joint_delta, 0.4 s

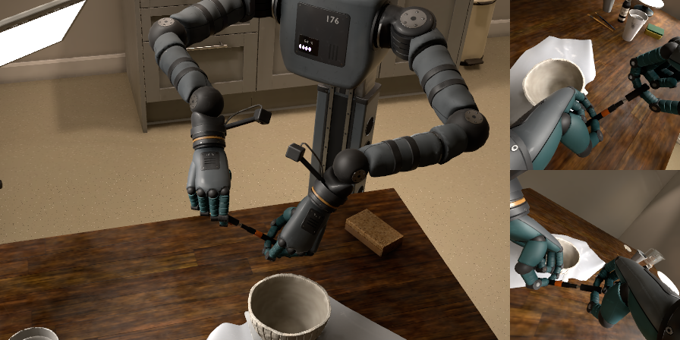R joints 85 19 -90 75 -116 42 -143, 588 46 148, 12 19 -97, 85 50 20, 0, tips 17 35 106, 19 55 108, 5 40 70, -10 43 56, -20 38 54. L joints 66 47 -72 88 76 -53 72, 539 113 97, -11 -67 -73, -90 -24 36, 0, tips 18 -37 105, 19 -56 107, 6 -44 65, -9 -40 59, -20 -38 54. Torso joints 675. Camera 1464 578 1012, -71 -38 -59, -50 87 4

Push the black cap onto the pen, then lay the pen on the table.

R497496498501491499509500t503516492i503485490m500500500r500500499l501500500 L500500500500500500500501t502488493i503513492m500500501r500500499l501500500
